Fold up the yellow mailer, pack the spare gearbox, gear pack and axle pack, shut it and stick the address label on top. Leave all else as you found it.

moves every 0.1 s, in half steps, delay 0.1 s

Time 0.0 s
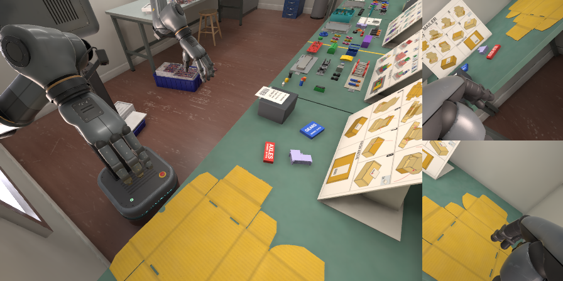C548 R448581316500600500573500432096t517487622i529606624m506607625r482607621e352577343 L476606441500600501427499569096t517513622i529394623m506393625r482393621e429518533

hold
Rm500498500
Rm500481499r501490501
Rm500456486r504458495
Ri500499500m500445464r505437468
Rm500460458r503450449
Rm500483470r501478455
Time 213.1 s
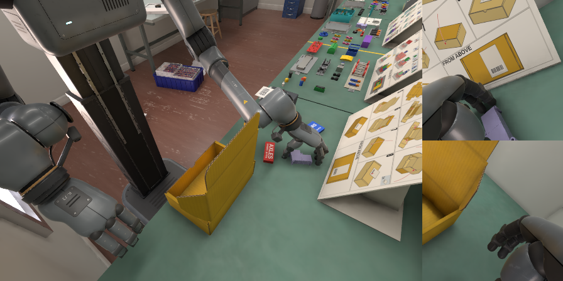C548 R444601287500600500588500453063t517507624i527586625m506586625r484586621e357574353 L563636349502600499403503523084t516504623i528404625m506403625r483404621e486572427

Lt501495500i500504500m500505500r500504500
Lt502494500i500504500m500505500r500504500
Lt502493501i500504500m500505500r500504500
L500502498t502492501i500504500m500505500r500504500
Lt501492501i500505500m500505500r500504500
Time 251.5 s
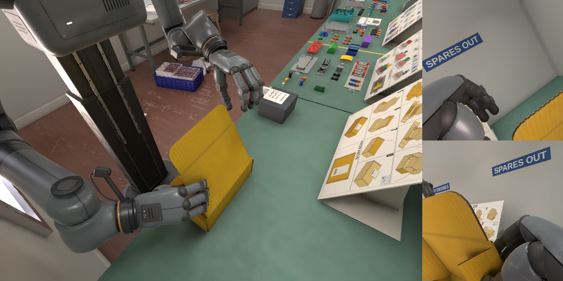C548 R483603307554556562583456467010t516533622i525561623m506557625r487557621e364574332 L507576346524587457441548565048t517486624i526421625m506421625r485421621e455575463

Rt500507498i500497500m500489496r500498500 L464478441512474482500e489524410
Rm500490497r500498500 L448488425506478490500t502498500e522516413
R500508504t501506498i500498500m500491497r500498500 L434500412500484498500t505498501e548510411
Rt500508498i500498500m500491497r500498500 L432504412500486500500t502499500e557504408
Rr500498500 L438502420500486500500e549494407
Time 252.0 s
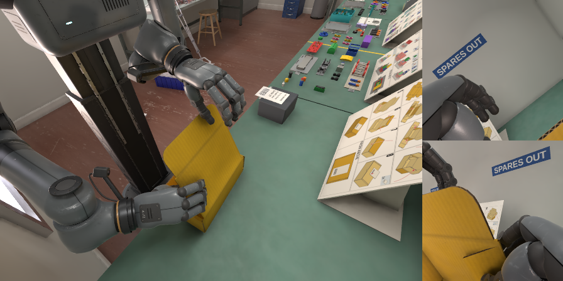C548 R482603307554556563584456467005t517534622i525558623m506552624r487554621e363574332 L495573329538587468434550556047t517485624i526421625m506421625r485421621e458579443

Rt500509498i500498500m500491497r500498500 L461500451e530492441
Rt500510497r500498500 L488502486500498500500
Rt500511497i500498500m500490496
L502502502t500502500
hold
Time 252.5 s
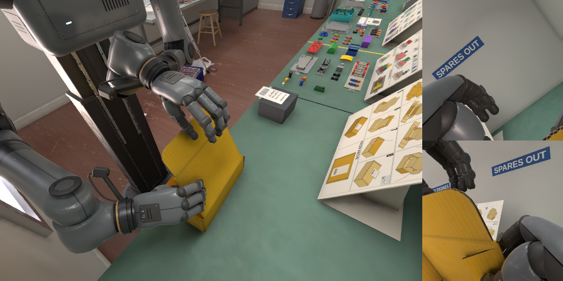C548 R482603307554556562584456467004t517533623i524556623m506552625r487551621e363574332 L488573320540586470431551552046t517484623i526421625m506421625r485421621e465578430

hold
R498508502t501521493i500495498m500487494r500499500 L480504507500492502500t500502501
R494512506t502528488i499490495m500485492 L459508519500486500500
R490512506504502506500t502530487m500485491 L453512523496490494500t500503500
R492512506508500514500t503531486i499490495m500482490r500494497 L457518525492496488500
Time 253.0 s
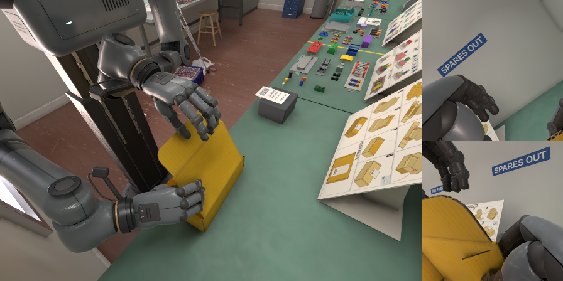C548 R481603308554556563584457466002t516534623i524553622m506552625r487552621e363574332 L483574323543586472428551547046t517484624i526421625m506421625r485421621e462579430

R498510504511500522500r501493497 L465526523492500486500
R500508500515500526500t505533485i500494498r501492496 L471532519492500488500t499504500
R500508500515500522500t506535484i500498500e495490474 L476542517494500492500
R498510502512500514500 L480548513t499505500
R496512504504500506500i500501500r501491496 L488554510500500498500t499507500e508500514
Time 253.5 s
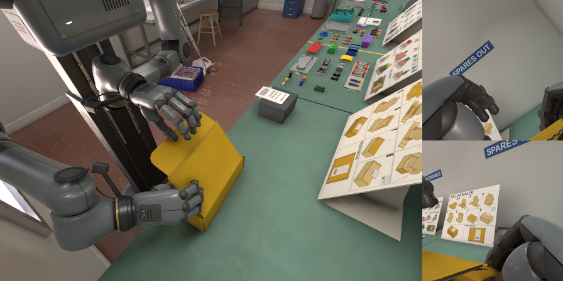C548 R480604308546558568589474462004t513530623i524548620m506553626r487555622e361572328 L474582328551579466434561543044t518481623i526421625m506421625r485421621e461579438

R494512506498498498500 L494558506t499510500
R494514506492498490500 L504560500t498511501
R494512504488498484500t509537484 L510558494502500502500t498512501
R494514506487498480500 L516554490504500504500
R492516506485498476500t508535485i500499500m500480489 L520550489506500506500t499507500
